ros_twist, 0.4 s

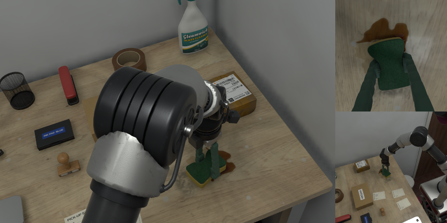R 444 401 27, 1 1 -100, 32 -95 -1, 42. Camera 236 -82 862, 16 64 -75, 93 -35 -9

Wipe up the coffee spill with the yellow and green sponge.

twist: {linear: {x: 0.067, y: -0.107, z: -0.002}, angular: {x: 0.00, y: 0.00, z: 0.00}}
gripper: {position: 0.040}
